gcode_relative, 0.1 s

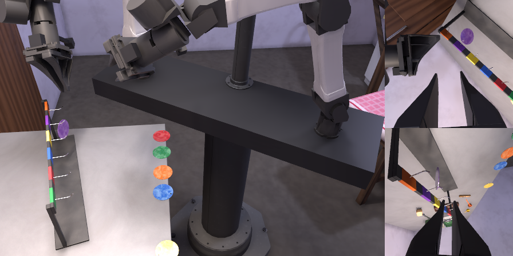R 376 -306 991, 46 44 -77, -45 87 23, 12. L 353 -148 1071, 31 -78 -55, 29 62 -73, 32. Camera 859 308 1480, -67 -35 -66, -47 88 1

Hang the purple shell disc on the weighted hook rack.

T1 G91 G1 X-4.3 Y0.8 Z-2.6 A0.1 B0.9 C-0.1 S12.0
